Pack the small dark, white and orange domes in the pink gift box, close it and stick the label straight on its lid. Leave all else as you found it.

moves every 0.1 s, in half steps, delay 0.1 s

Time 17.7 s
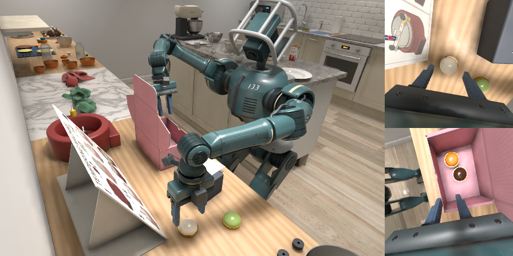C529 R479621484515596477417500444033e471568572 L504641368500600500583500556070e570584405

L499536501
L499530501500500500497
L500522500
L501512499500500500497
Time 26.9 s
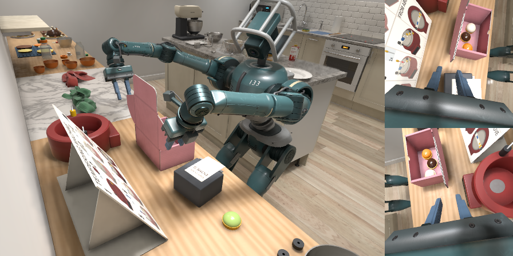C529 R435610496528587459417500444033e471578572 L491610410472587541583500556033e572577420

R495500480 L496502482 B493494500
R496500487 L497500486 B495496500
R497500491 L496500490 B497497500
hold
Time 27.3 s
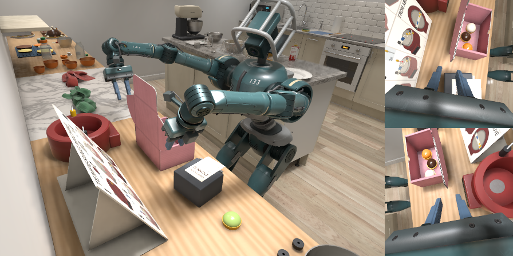C529 R435610495528587459417500444033e472579570 L491610410472587541583500556033e568579427

hold
hold
hold
R500500500
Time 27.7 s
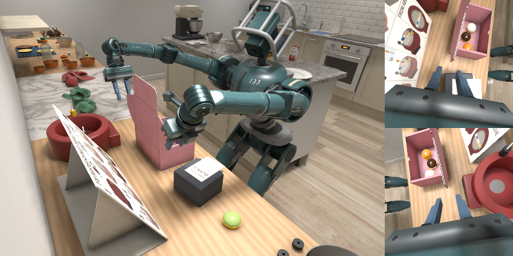C529 R435610495528587459417500444033e473579569 L491610410472587541583500556033e567579428

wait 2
R507504490 L494504511
R514508477 L487508521
R521510468500498500500 L484512530
R522510465500498500489 L481514532500502500488
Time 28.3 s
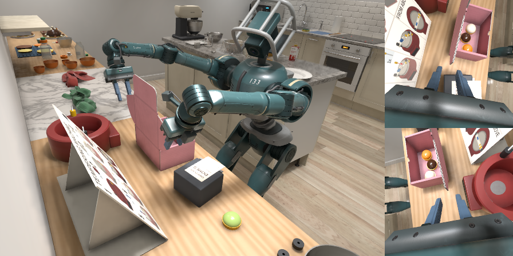C529 R436611493528587459417500444033e473579569 L489611413472587541583500556033e568579427

R519510470 L484510527
R513508479 L487508521
R506504489 L494504511
hold
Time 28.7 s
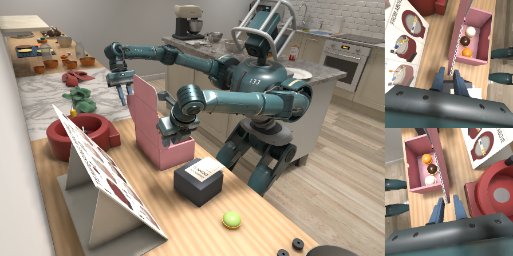C529 R440613487528587459418500443022e473579566 L486613418473587541583500555021e568579427

R500500500
R501500501500500500478 L500500500500500500478
hold
L500500500
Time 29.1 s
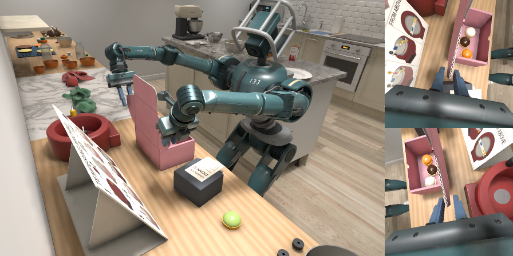C529 R441613486528587459418500443022e473579566 L486614419472587541583500555021e568579427

hold
hold
hold
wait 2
R507500504500514500504 L507498504500484500504
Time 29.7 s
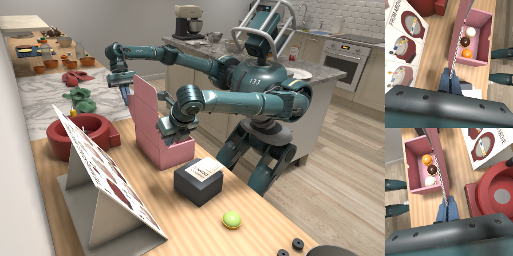C529 R441613487528587459418500443002e473579566 L486614419472587541583500555002e568579427

R514500509500530500500 L514498511500470500500
R521500510500536500500 L518498516500464500500
R520498509500536500500 L517500517501462499500
R521498507499538499500 L514500517503462500500
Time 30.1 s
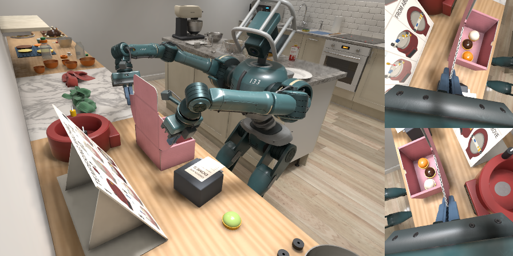C529 R443613488520587455409500458003e472577576 L488614421466587536572500569002e578577422

R523498506499538499500 L514498520500464500500
R523498503499536499500e511474537 L513498521501464499500e542474498
R523498500499536499500 L513500521503464500500
R524498499500536500500 L510500521503464500500
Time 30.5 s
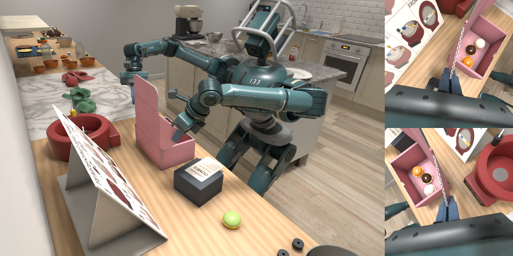C529 R448613490507587451401500485003e473573586 L491614424457587525551500586003e589573420

R524498499500536500500 L507500521501464499500
R523498497499536499500 L505500523501464499500
R523498495499536499500 L504500524500464500500
R523498492500536500500 L504500524500462500500
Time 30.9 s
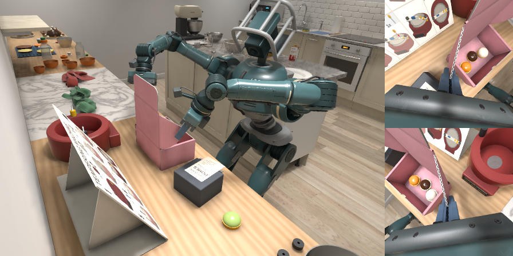C529 R452613490494587450401500512003e476567590 L493614428452587513525500597003e595568421

R521498490500536500500e523460486 L501500524501464499500
R521498490500536500500 L500500523501464499500
R521498487500536500500 L498500524501464499500
R521498487500536500500 L497500523500464500500e484476521
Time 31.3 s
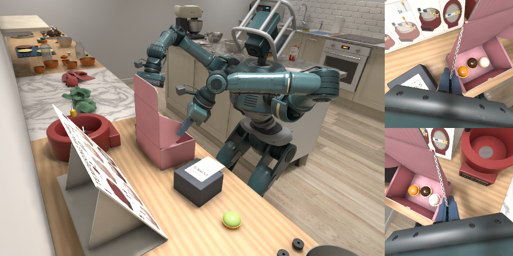C529 R457613489480587454408500539003e481559588 L493614433450587499497500600002e595561425

R520498486500536500500 L496502524500464500500e480480520
R520500486497536503500e523472469 L496504524500466503500e480482520
R520502486496534504500e517480472 L496506524497466506500e481484518
R520504486493534507500e519482470 L496508524497466508500
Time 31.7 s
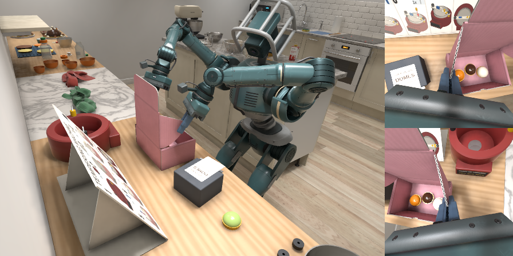C529 R461613486468586461422499563003e486552582 L493614438451586485471500596002e592556429

R521506485491534506500e519484468 L496510524496466510500
R521506485490534507500e516488465 L496512524496468510500e473484524
R520508486490530510500e516490465 L496514521496470513500e473498513
R516514493486518517500e509494480 L501520516491482520500e484508498
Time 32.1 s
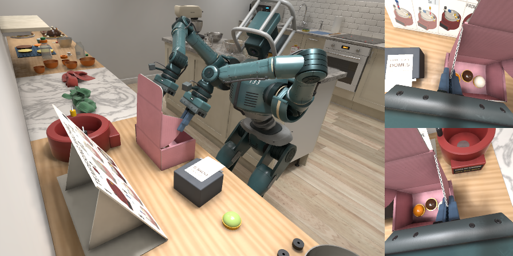C529 R465615484453581466441500581003e490548575 L492615443451581469447501585003e588551435

R516522502481506524500e499502496 L508526511486494525500e496516487
R514524506480500528500e487512498 L510530510483500528500e496518484
R513526504480500531500e482522490 L510532507481500530500e487526482
R508528503480498531500 L508534506481500530500e478538477
